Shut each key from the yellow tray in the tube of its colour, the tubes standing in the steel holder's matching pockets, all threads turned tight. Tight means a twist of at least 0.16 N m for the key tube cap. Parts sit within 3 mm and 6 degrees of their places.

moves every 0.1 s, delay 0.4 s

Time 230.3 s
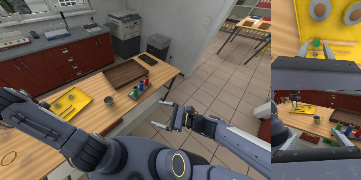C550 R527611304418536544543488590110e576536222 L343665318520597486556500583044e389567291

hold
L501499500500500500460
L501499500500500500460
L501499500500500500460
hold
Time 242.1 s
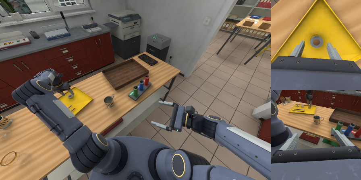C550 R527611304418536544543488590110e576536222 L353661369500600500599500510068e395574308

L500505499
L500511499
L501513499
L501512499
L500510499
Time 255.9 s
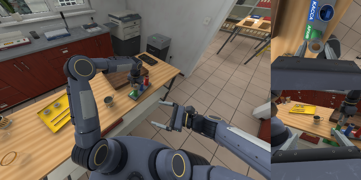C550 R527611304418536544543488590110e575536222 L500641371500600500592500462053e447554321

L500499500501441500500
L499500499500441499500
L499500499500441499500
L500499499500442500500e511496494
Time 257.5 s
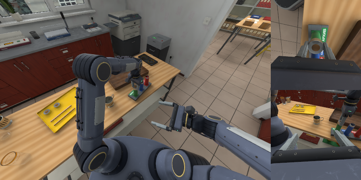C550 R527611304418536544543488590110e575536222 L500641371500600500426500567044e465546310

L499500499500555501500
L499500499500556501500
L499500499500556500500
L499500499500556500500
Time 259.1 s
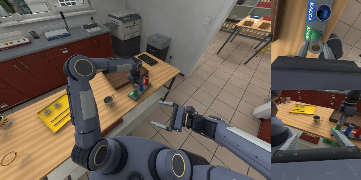C550 R527611304418536544543488590110e575536222 L500641371501600500579500439044e447553320

L498500499500556501500
L498500499500557501500
L499500499500556501500
L499500499500556501500
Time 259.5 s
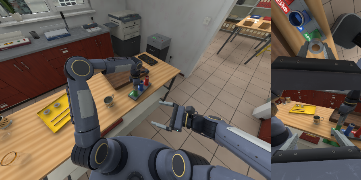C550 R527611304418536544543488590110e575536222 L500641371500600500511500401044e443556323

L499500499500556501500e491513508
L499500499500556500500
L499499499500557501500
L499499499500555501500
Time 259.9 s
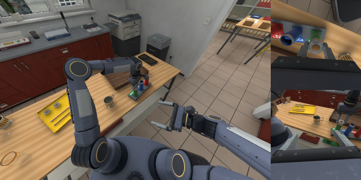C550 R527611304418536544543488590110e575536222 L500641371500600500436500423044e440560326

L499499499500555501500e493514508
L499499499500557500500e491518510
L499499499500557500500
L499499499500547501500
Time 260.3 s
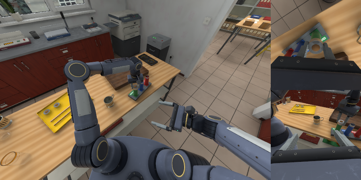C550 R527611304418536544543488590110e575536221 L500641371500600500400500493044e436565328

L500499499500527501500
L499499499500509501500
hold
hold
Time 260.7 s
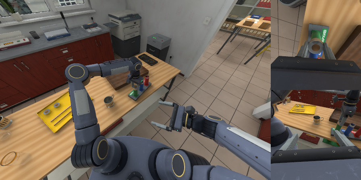C550 R527611304418536544543488590110e575536222 L500641371501600500425500566044e433571332

L499499499500500500510
L500499499500500500509
hold
L500499499500500501500
L500499499500491501500
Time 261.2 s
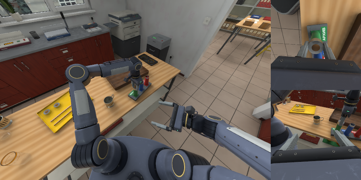C550 R527611304418536544543488590110e575536222 L500641371500600500436500577044e432572332

L500500499500470500500e503496498
L499499499500451500500
L499499499500443500500
L500499499500443500500e506489495
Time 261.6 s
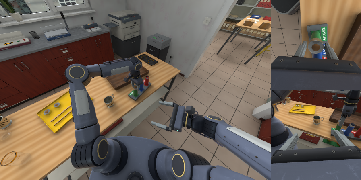C550 R527611304418536544543488590110e575536222 L500641371500600500436500577054e432572332

L500500500500442500500
L500500500501442500500
L500499499501442500500
L500498498500442499500e506490494
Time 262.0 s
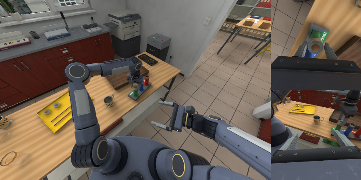C550 R527611304418536544543488590110e575536221 L500641371500600500404500528053e434569330

L500499499500442499500
L499499500500441500500
L499499499500443500500
L500499499500443500500
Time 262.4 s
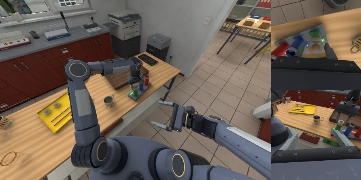C550 R527611304418536544543488590110e575536222 L500641371499600500415499448053e437564328

L500499499500442500500e508492494
L500499499500442499500
L499500499500442499500
L500499499500442500500
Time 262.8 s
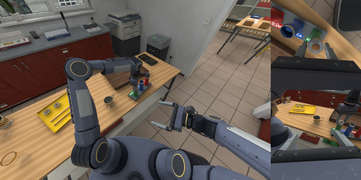C550 R527611304418536544543488590110e575536222 L500641371500600500481500402053e440560325

L500499499500442500500
L500499499500442500500
L499499499500442500500e509494495
L499499500500443500500
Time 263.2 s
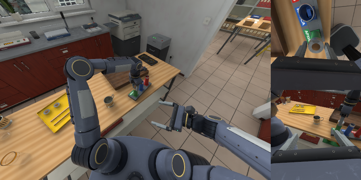C550 R527611304418536544543488590110e575536222 L500641371500600500560500420053e444556322

L499499500500442500500
L500500499501442500500
L500499499501442500500
L500499499500442499500
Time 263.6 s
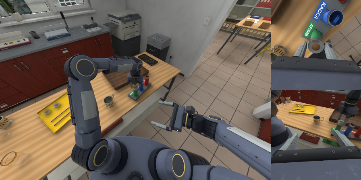C550 R527611304418536544543488590110e575536222 L500641371500600500600500491053e449552320

L499499499500442499500
L499500499500442500500
L500500499500443500500e511496494
L500500499500442500500
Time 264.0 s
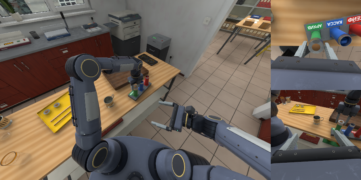C550 R527611304418536544543488590110e575536222 L500641371499600500574501567053e454549316

L499499499500442500500
L500499499501447500460
L500499499501461500460
L499500499500476500460
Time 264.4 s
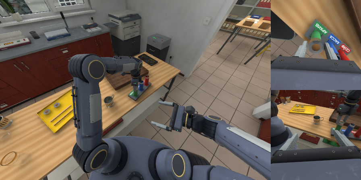C550 R527611304418536544543488590110e575536222 L500641371500600500500500600053e459547314

L499499499500489500500
L499499499500506500500e503500498
L499499499500530500490
L499499499500548500490
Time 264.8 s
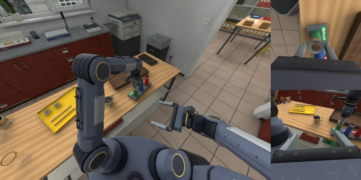C550 R527611304418536544543488590110e575536222 L500641371499600500434500575053e465546311

L499499499500556500490
L499499499500558500500
L499499499500558500500
L499499499500558501500
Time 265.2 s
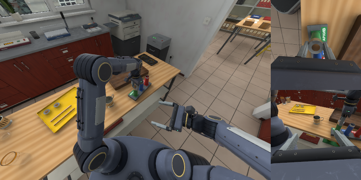C550 R527611304418536544543488590110e575536222 L500641371500600500440500580044e465546310

L499499499500556501500
L499499499499557501500
L499499499499557501500
L500499499499557500500
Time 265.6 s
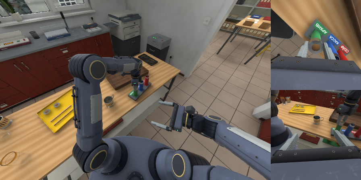C550 R527611304418536544543488590110e575536221 L500641371500600500518500598044e459547313

L499499498500557500500
L499499498500558501500e486508509
L499499498500556501500
L499499499499557501500
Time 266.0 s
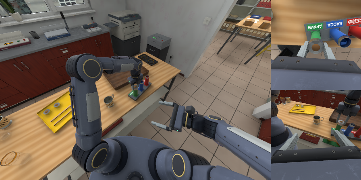C550 R527611304418536544543488590110e575536221 L500641371500600500584500555044e455549316

L499499499499558501500
L499499499500558501500
L499499499500557501500
L499499499500558501500
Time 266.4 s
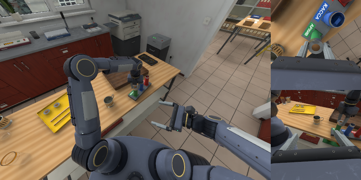C550 R527611304418536544543488590110e575536221 L500641371500600501597500477044e449552319

L500499500500557501500
L500499499500558500500e489511509
L499499499500558500500
L499499499500558500500
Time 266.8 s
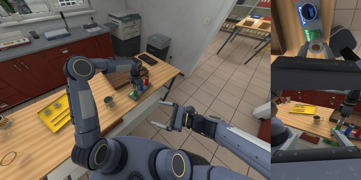C550 R527611304418536544543488590110e575536222 L500641371500600500549500413044e445555322

L499499499500557501500
L499499499500557501500
L499499499500558501500e491513508
L500499499500548500510
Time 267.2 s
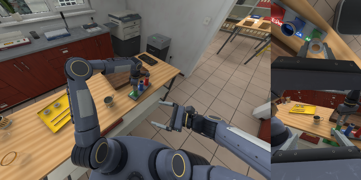C550 R527611304418536544543488590110e575536222 L500642371500600500470500405044e441559325

L499499499500528500509
hold
hold
L500499499500491500500
